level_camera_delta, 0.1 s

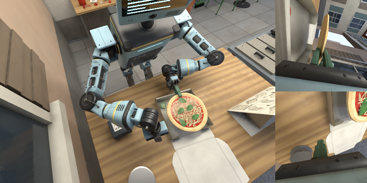R 83 693 124, 27 94 -21, 94 -22 26, 0. L 238 714 393, 29 6 -96, 2 -100 -6, 13. Base. Camera 835, -4 86 52, 100 4 0

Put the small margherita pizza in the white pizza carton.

R500500500500500500501 L499502497503500501497 B500500500
